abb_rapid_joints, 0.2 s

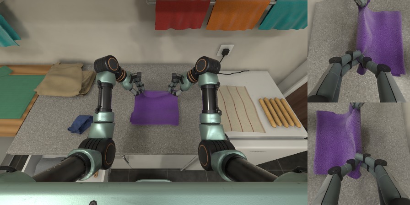R joints 25 -5 92 24 -102 7, 578 -93 266, 20 48 -85, 97 -1 22, 0, tips 0 -5 145, 12 0 145, -12 10 147. L joints 26 -9 90 20 -101 6, 581 67 267, 19 -49 -85, -97 1 -22, 0, tips 0 7 145, 12 -3 146, -12 -6 147. Torso joints 840. Base. Head 0 56. Camera 126 0 829, 55 0 -83, 0 -100 0
T_ROB_R: MoveAbsJ [24.9,-5.4,91.7,24.1,-101.7,6.8], vmax, fine, tool0;
T_ROB_R: g_MoveTo 0.0;
T_ROB_R: Set_thumb [0.0,-4.7,145.2];
T_ROB_R: Set_index [11.5,-0.5,145.0];
T_ROB_R: Set_middle [-11.5,9.6,147.2];
T_ROB_L: MoveAbsJ [26.0,-9.2,89.7,20.5,-101.1,5.6], vmax, fine, tool0;
T_ROB_L: g_MoveTo 0.0;
T_ROB_L: Set_thumb [0.0,6.5,145.5];
T_ROB_L: Set_index [11.5,-2.7,145.7];
T_ROB_L: Set_middle [-11.5,-6.1,146.9];
Set_torso [840.3];
Set_base [0.0,0.0,0.0];
Set_head [0.0,56.1];

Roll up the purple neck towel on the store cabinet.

T_ROB_R: MoveAbsJ [22.5,-4.9,98.3,26.0,-102.2,6.4], vmax, fine, tool0;
T_ROB_R: Set_thumb [0.0,20.8,129.3];
T_ROB_R: Set_index [11.5,-15.9,135.9];
T_ROB_R: Set_middle [-11.5,-13.0,135.7];
T_ROB_L: MoveAbsJ [23.4,-9.2,96.5,22.1,-102.2,4.9], vmax, fine, tool0;
T_ROB_L: Set_thumb [0.0,-13.5,134.0];
T_ROB_L: Set_index [11.5,9.8,138.7];
T_ROB_L: Set_middle [-11.5,10.3,138.9];
Set_base [0.1,0.0,0.0];
